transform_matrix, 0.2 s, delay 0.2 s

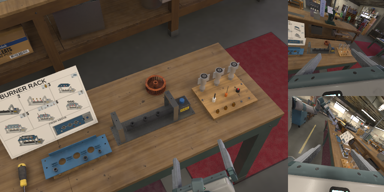R 356 -413 383, 51 82 -27, 84 -42 34, 128. L 535 138 415, 72 -56 -40, -39 -81 43, 128. Base. Camera 302 447 1162, 52 -33 -78, -60 -80 -6
right matrix: -0.164 0.844 0.510 0.356 0.397 -0.417 0.818 -0.413 0.903 0.336 -0.267 0.383; gripper: 0.128
left matrix: 0.572 -0.393 0.720 0.535 0.151 -0.812 -0.564 0.138 0.807 0.431 -0.405 0.415; gripper: 0.128
base: 0.000 0.000 0.000

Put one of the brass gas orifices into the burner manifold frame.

right matrix: -0.163 0.845 0.510 0.359 0.399 -0.416 0.817 -0.410 0.902 0.336 -0.270 0.383
left matrix: 0.573 -0.393 0.719 0.537 0.153 -0.811 -0.565 0.141 0.805 0.434 -0.405 0.413
base: 0.050 0.046 -0.043
